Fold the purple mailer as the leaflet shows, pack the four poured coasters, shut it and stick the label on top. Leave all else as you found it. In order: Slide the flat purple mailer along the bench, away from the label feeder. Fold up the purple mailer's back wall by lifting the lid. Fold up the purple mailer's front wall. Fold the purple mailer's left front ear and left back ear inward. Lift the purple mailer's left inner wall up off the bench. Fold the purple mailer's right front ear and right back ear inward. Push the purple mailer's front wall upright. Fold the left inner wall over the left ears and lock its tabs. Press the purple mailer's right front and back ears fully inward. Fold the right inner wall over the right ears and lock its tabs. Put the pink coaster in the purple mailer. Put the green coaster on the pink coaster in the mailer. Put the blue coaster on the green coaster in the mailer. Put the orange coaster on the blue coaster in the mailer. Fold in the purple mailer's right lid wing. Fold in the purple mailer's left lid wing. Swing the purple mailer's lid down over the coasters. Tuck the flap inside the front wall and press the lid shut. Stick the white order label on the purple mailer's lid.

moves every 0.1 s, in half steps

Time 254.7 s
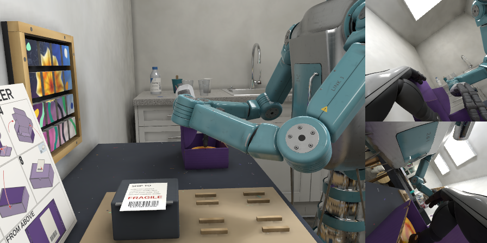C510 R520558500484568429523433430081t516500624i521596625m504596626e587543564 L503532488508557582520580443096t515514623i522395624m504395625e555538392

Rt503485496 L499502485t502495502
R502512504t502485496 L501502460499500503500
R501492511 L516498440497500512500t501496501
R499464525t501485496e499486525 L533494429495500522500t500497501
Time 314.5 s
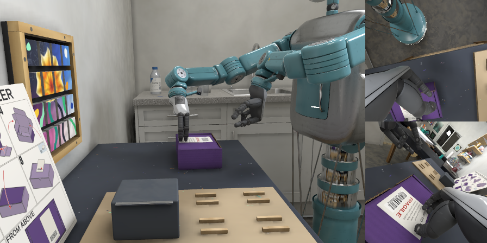C510 R498558507500600499505499400038t515521624i522573625m504575626e550506573 L539543481420542457471410467009t513477624i517450625m506455563e579498427

R521508503m500501501
R535508504
R544508504
R546508505
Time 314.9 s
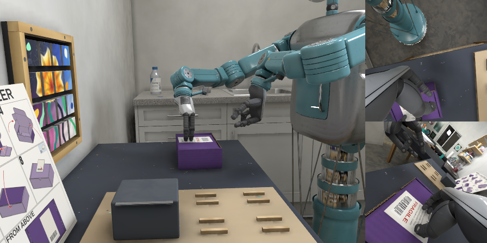C510 R503558507499600499504499400038t515520624i522573625m503574626e551510580 L539543481420542456471410467009t513477624i517450625m506455563e579498427

R546508505
R546508505m501500500
R546508503e506512531
R541508503
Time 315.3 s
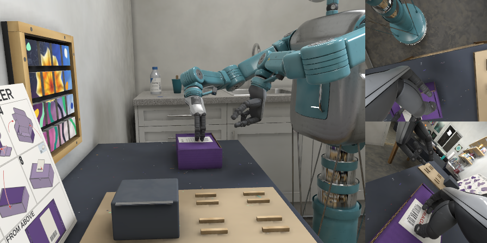C510 R512559508499600499504499400038t515520624i522573625m504574625e552514588 L539543481420542456471410467009t513477624i517450625m506455563e579498427

R537508503
R526512503i499500500
R517514503
R510514502
